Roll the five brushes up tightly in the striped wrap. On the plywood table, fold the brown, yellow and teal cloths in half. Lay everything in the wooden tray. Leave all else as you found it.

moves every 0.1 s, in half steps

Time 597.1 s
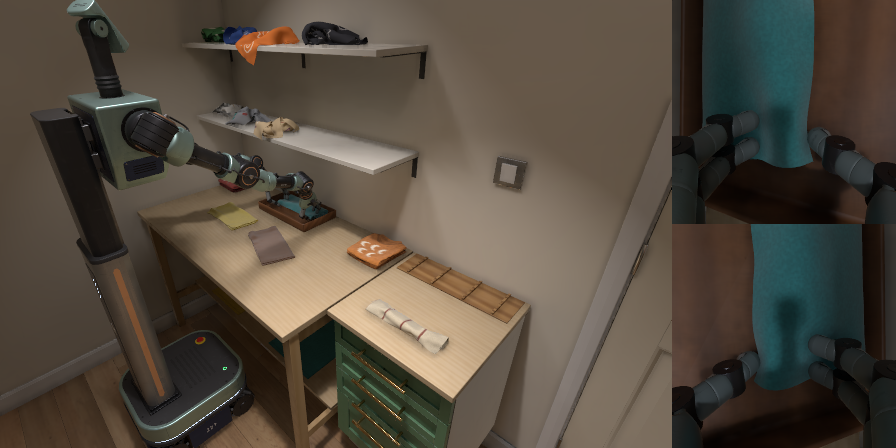C528 R465693637506587548565460565036t500473645i512526647m488526647e415609552 L424693676548587506435541435036t500527645i512473647m488473647e340612624

Rt500508498i500493498m500493498 L497506497t500492498i500507498m500507498
Rt500508498i500494499m500494499 L499504499501500499500t500493499i500507499m500506499
R497500497501500499500t500506499i500494499m500494499 Lt500494499i500506499m500506499
Rt500503500i500497500 Lt500497500i500503500m500504500
R495498494501500499500t500500501m500499501 L495496497503500497500t500496500i500504500m500504500
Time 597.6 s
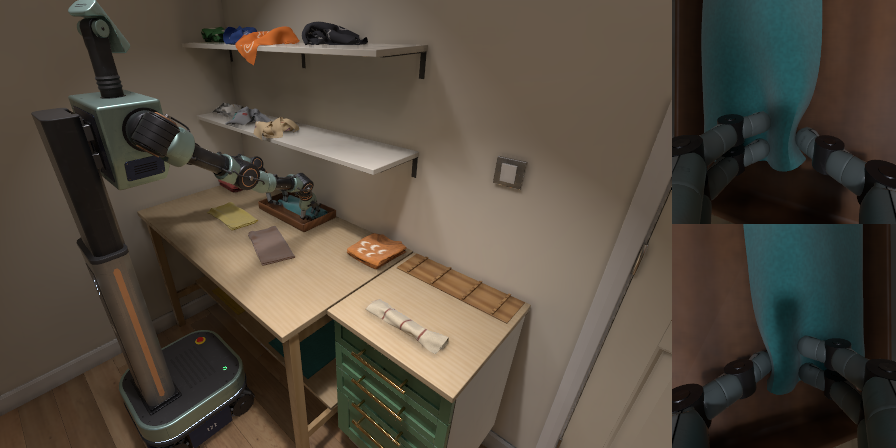C528 R465694637507587548564459565018t500483643i512518645m488518645e415610552 L424694676548587507436541436018t500517643i512482645m488482645e340612624

R496496496503500497500i500500501 Lt500498500i500502500
Rm500499501 L496498496t500500501i500501500m500501500
Ri500499500 L497496497500500497500m500501500
Rt500501501i500498500m500498500
hold
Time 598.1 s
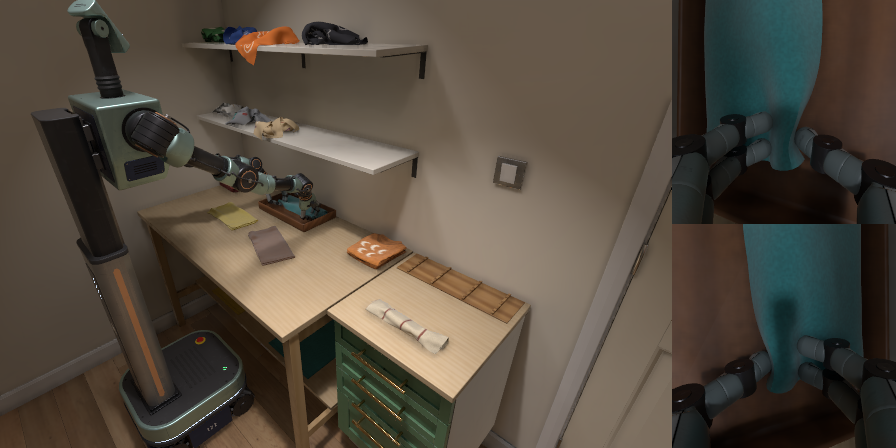C528 R465694637508587549564458564017t500483644i512517646m488518646e414612551 L424694676550586508436543436016t500517644i512484645m488483646e338614623

Rt500502500i500498500m500497499 Lt500499500i500501500m500501500
Rt500503499i500496499m500496499
Rt500503499m500495499
Rt500503499 Lm500502500
R496494496t500500501i500499500m500499500
R495494494 L495496497
Rm500499500
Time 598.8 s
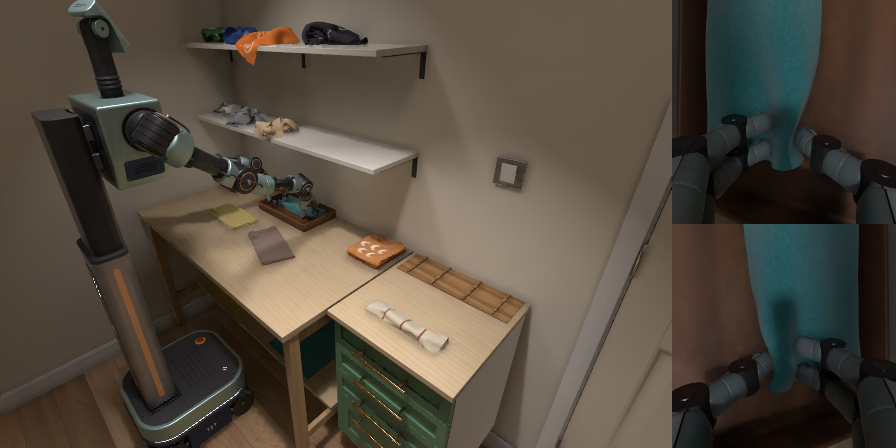C528 R464694636508587549564458564014t500484645i512515646m488516646e413613550 L424694676550586508436543436015t500516644i512484645m488484646e338614623

Rt500501500 Lt500499500
Ri500498500m500498500
Ri500499500
Rt500502499i500498500 Li500501501
Ri500498500m500497499
Lm500502500
Lt500499500i500502500
hold
Lt500498500
Lm500502500
R497496497501500499500 L497496497501500499500i500501500
R497494497503500497500 L497494497503500497500m500503499
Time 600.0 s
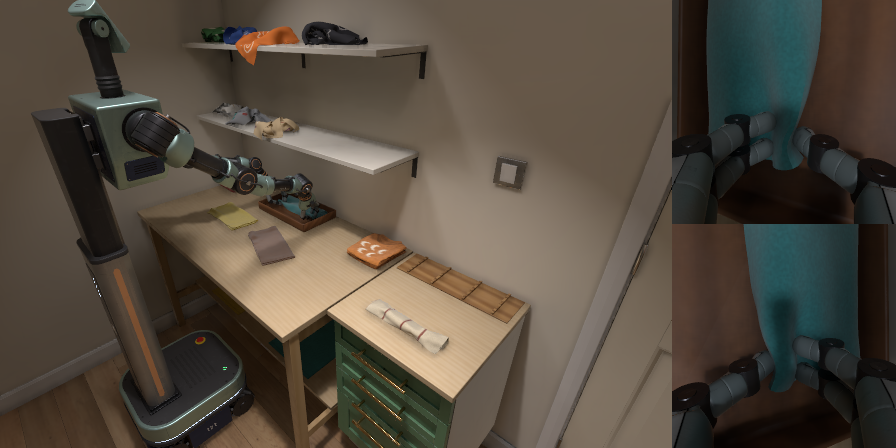C528 R464694636508586550564457564013t500485645i512515646m488515646e413613550 L424694676550586508436543436012t500515645i512486646m488485647e338615622

R497488497507500496500 L499488496505500493500t500498499i500502499
R499482499512498492500 L500482497508502488500
R499480499515498490500t500502499 L500480497511502485500
R500476500516498488500 L501478499512502484500t500498500
R501476499516498488500 L503478500511502485500
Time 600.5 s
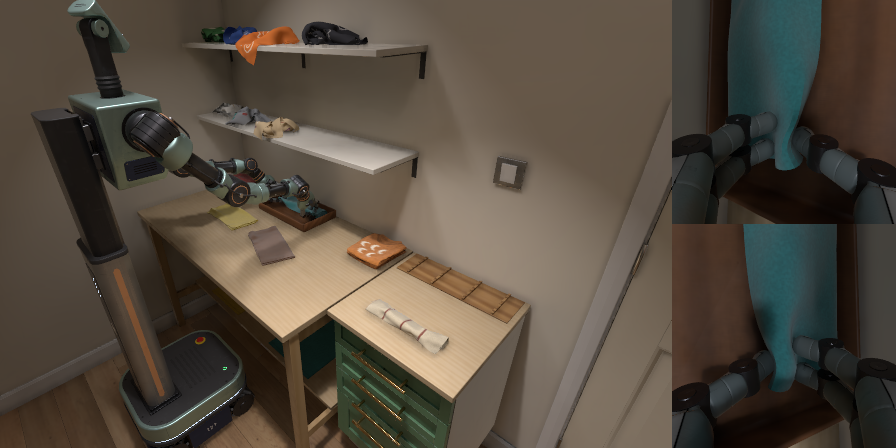C528 R465689637514579560559445559012t500485644i512514646m488514646e407622544 L425689676560578514441556441010t500514644i512487646m488486646e332623617

R503478500516498488500t500502500 L503478503511502485500
R503478503516498488500 L503478503512502484500
R503476503515500487500 L501476501512500484500
R501480501512500489500i500498499 L501478501511500488500
R500484500509500492500t500502499 L500484500509500492500m500503499
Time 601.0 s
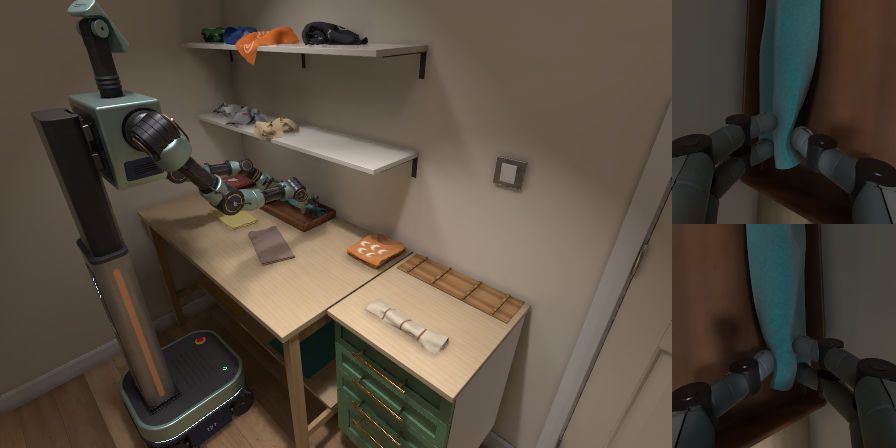C528 R466684638521569569552432552011t500485645i512514646m488514646e402627539 L426684677570569521448568448010t500513645i512487646m488486646e327628612

L500490500
R499496499501500499500i500498500
L500496500500500497500
hold
hold
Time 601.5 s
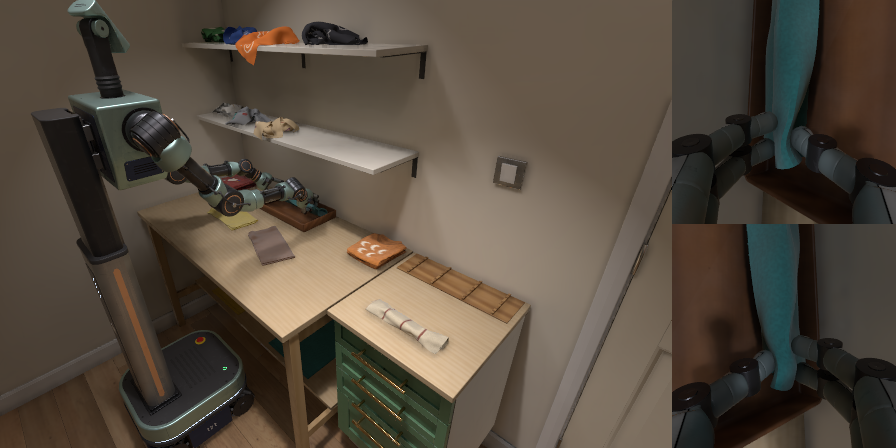C528 R466683638522568570551431551011t500486645i512513646m488514646e401628538 L426683677571567522450570449010t500513645i512487646m488487646e327628612

hold
R499496499
R499494499 L497496500
R499492499 L497492500
R499490499 L497490500
R499490499t500501500i500499500m500499500 L497488500t500499500m500501500
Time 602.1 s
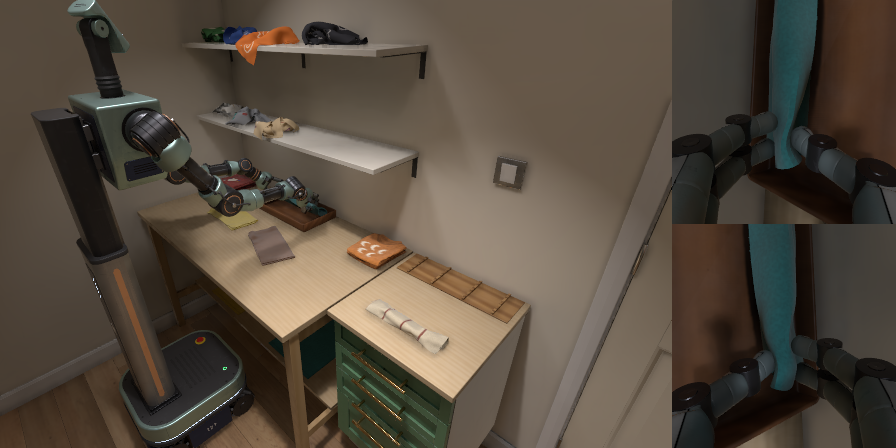C528 R466682638522568570551431551011t500485645i512513646m488514646e401628538 L426682678571567522450570449010t500513645i512487646m488487646e326628612

R499490499t500497500i500503500m500502500 L497488500t500504501i500497501m500497501
R497490497t500495501i500505501m500504501 L497490500t500506501i500495501m500495501
R497490497t500495500i500505500m500505500 L496492498t500506501i500495501m500495500
R497490497t500494500i500506500m500506500 L496492496499500501500t500506500i500494501m500494500
R496490496499500501500t500496500i500504500 L495490494i500496500m500497500
